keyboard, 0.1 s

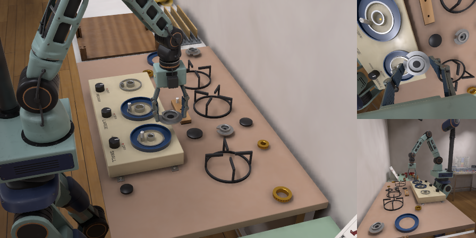R -23 827 1174, 1 100 -1, 97 0 24, 80. Base. Camera 966, 0 59 81, 100 0 0

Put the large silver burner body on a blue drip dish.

> a19 w23 q9 x10
